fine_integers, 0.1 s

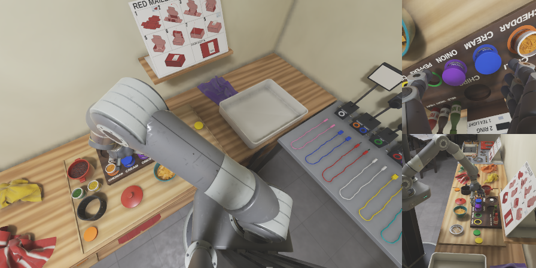R 342 537 116, 18 3 -98, -7 100 1, 141, tips 0 -83 176, 30 81 178, 0 81 178, -30 80 178. Base. Camera 7 160 922, 51 2 -86, 4 -100 0
34151,53661,11570,-1023,29584,296,14103,0,-8324,17600,3034,8111,17830,0,8109,17824,-3034,8042,17811,0,0,0

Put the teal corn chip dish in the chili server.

32520,48810,11668,-1055,29780,100,14017,0,-8248,17619,3034,8067,17823,0,8128,17829,-3034,8046,17811,-12,0,1
